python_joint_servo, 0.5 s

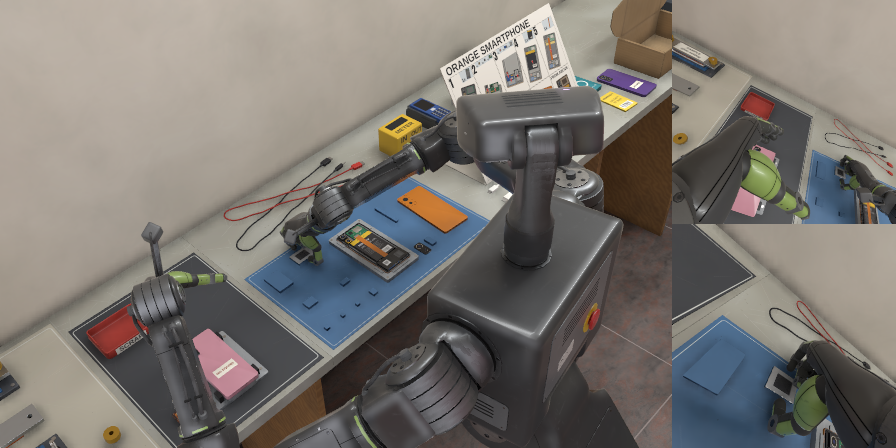R joints 81 30 -102 87 44 -64 83, 590 -133 -2, 0 0 -100, 99 -17 0, 27, tips 16 18 106, 16 76 107, 6 43 74, -10 40 66, -21 39 59. L joints 47 41 -17 103 69 -86 79, 541 192 228, 3 -83 -56, -88 -29 38, 96, tips 15 12 123, 21 -106 124, 4 -106 125, -13 -107 122, -28 -104 102. Torso joints 435. Base. Camera -269 730 1148, 49 -57 -66, -80 -60 -8
right.servo_j([1.408, 0.524, -1.775, 1.518, 0.765, -1.112, 1.451])
right.gripper.move(0.027)
right.move_thumb(0.016, 0.018, 0.106)
right.move_index(0.016, 0.076, 0.107)
right.move_middle(0.006, 0.043, 0.074)
right.move_ring(-0.010, 0.040, 0.066)
right.move_little(-0.021, 0.039, 0.059)
left.servo_j([0.819, 0.720, -0.293, 1.806, 1.199, -1.494, 1.372])
left.gripper.move(0.096)
left.move_thumb(0.015, 0.012, 0.123)
left.move_index(0.021, -0.106, 0.124)
left.move_middle(0.004, -0.106, 0.125)
left.move_ring(-0.013, -0.107, 0.122)
left.move_little(-0.028, -0.104, 0.102)
torso.move(0.435)
base.move(0.000, 0.000, 0.000)

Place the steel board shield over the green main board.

right.servo_j([1.407, 0.523, -1.775, 1.516, 0.764, -1.111, 1.451])
right.gripper.move(0.020)
right.move_thumb(0.017, 0.025, 0.106)
right.move_index(0.017, 0.070, 0.107)
right.move_middle(0.006, 0.044, 0.073)
right.move_ring(-0.010, 0.041, 0.065)
